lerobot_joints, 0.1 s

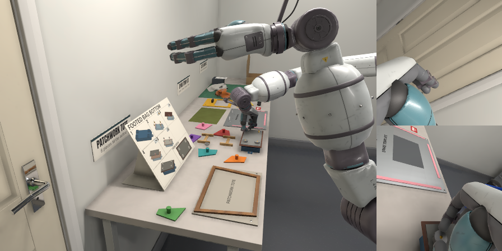R joints 96 45 -92 75 66 -109 155, 743 -439 48, 1 -1 -100, -55 -83 1, 8, tips 24 37 133, 26 76 135, 9 56 78. L joints 68 23 2 114 11 -81 107, 838 367 588, 89 -45 -9, -43 -88 19, 119, tips 21 14 152, 30 -130 154, 6 -130 154. Torso joints 484. Base. Camera 672 1017 636, 26 -89 -36, -96 -28 -1
{"right_j1.pos": 96.5, "right_j2.pos": 44.8, "right_j3.pos": -91.6, "right_j4.pos": 75.4, "right_j5.pos": 66.0, "right_j6.pos": -108.8, "right_j7.pos": 155.0, "right_grip.pos": 7, "right_thumb_x.pos": 23.6, "right_thumb_y.pos": 37.2, "right_thumb_z.pos": 132.7, "right_index_x.pos": 26.5, "right_index_y.pos": 75.6, "right_index_z.pos": 135.2, "right_middle_x.pos": 8.9, "right_middle_y.pos": 56.2, "right_middle_z.pos": 78.3, "left_j1.pos": 68.5, "left_j2.pos": 23.5, "left_j3.pos": 2.2, "left_j4.pos": 113.7, "left_j5.pos": 11.4, "left_j6.pos": -81.2, "left_j7.pos": 106.9, "left_grip.pos": 100, "left_thumb_x.pos": 21.4, "left_thumb_y.pos": 13.5, "left_thumb_z.pos": 151.9, "left_index_x.pos": 29.9, "left_index_y.pos": -129.6, "left_index_z.pos": 153.6, "left_middle_x.pos": 5.8, "left_middle_y.pos": -130.1, "left_middle_z.pos": 154.5, "t1.pos": 484.2, "forward.pos": 0.0, "left.pos": 0.0, "turn_left.pos": 0.0}

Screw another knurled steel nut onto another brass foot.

{"right_j1.pos": 96.7, "right_j2.pos": 45.4, "right_j3.pos": -92.0, "right_j4.pos": 76.8, "right_j5.pos": 64.9, "right_j6.pos": -107.9, "right_j7.pos": 152.4, "right_grip.pos": 8, "right_thumb_x.pos": 24.0, "right_thumb_y.pos": 36.4, "right_thumb_z.pos": 132.8, "right_index_x.pos": 26.5, "right_index_y.pos": 76.5, "right_index_z.pos": 135.1, "right_middle_x.pos": 8.9, "right_middle_y.pos": 56.2, "right_middle_z.pos": 78.2, "left_j1.pos": 68.5, "left_j2.pos": 23.5, "left_j3.pos": 2.2, "left_j4.pos": 113.7, "left_j5.pos": 11.4, "left_j6.pos": -81.2, "left_j7.pos": 106.9, "left_grip.pos": 100, "left_thumb_x.pos": 21.3, "left_thumb_y.pos": 13.5, "left_thumb_z.pos": 151.9, "left_index_x.pos": 29.9, "left_index_y.pos": -129.5, "left_index_z.pos": 153.6, "left_middle_x.pos": 5.8, "left_middle_y.pos": -130.0, "left_middle_z.pos": 154.5, "t1.pos": 484.1, "forward.pos": 0.0, "left.pos": 0.0, "turn_left.pos": 0.0}
